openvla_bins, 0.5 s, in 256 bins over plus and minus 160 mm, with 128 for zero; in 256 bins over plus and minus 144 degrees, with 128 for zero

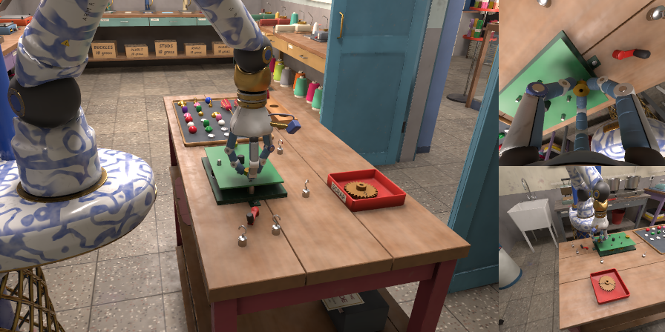R 2 9 859, -2 89 45, -79 26 -55, 20, tips 0 -18 145, 15 9 145, -17 9 145. Base. Camera 1300, 2 -90 -44

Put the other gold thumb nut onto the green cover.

129 133 130 127 148 138 9 128 128 128 129 128 129 128 128 128 128 128 128
